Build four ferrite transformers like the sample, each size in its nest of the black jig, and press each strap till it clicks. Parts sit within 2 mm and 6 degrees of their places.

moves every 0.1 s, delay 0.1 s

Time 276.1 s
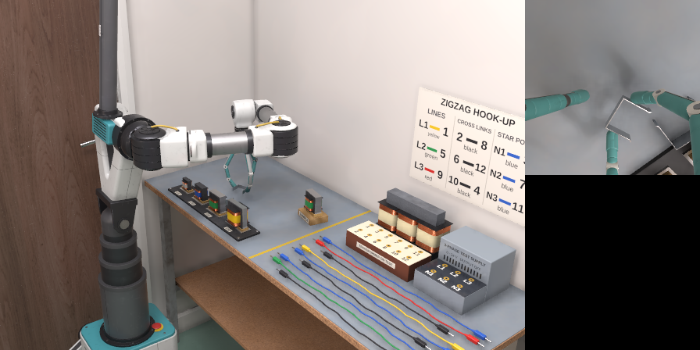C525 R481751769500600500439501421057t500461699i528516700m471516700e512671686

R447505513500517500500
R452507512500515501500
R463510508500512501500
R475512506500509501500
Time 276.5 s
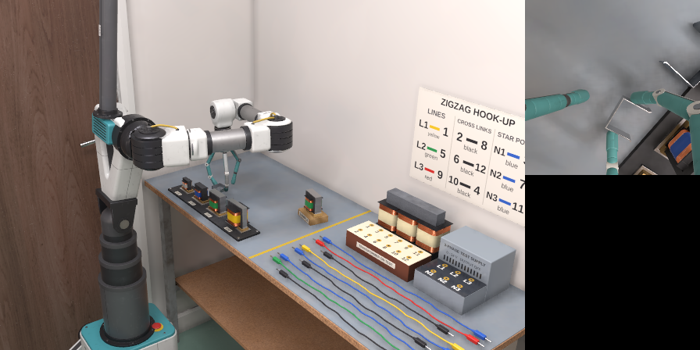C525 R463752774501600500424501434057t500461699i528516700m471516700e509672698

R487510503
hold
hold
hold
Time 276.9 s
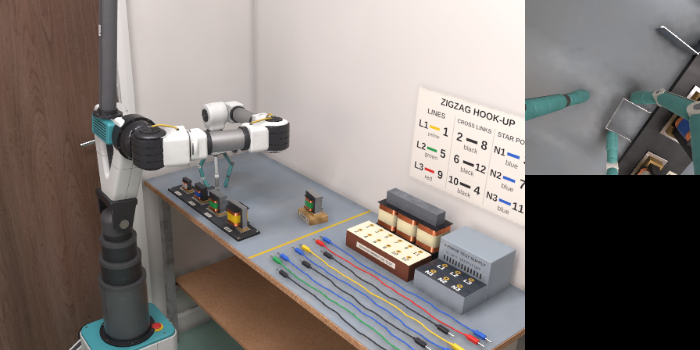C525 R457756775500600500420500441057t500461699i528516700m471516700e507674702

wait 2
R497501498500501498500
R495502496500502497500
R493502495
R492501495
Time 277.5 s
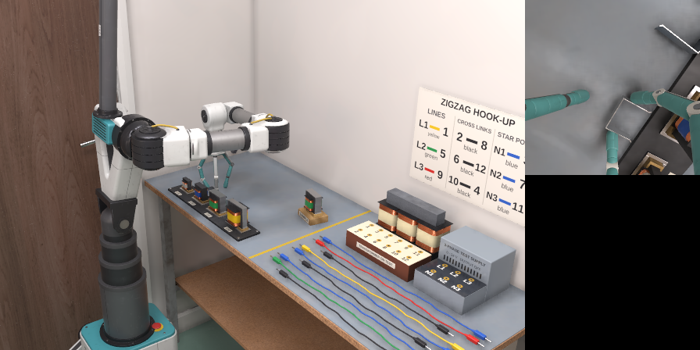C525 R457756774502600500419501442057t500461699i528516700m471516700e507674703

R494500496
R495500497
R497499498
R497498499
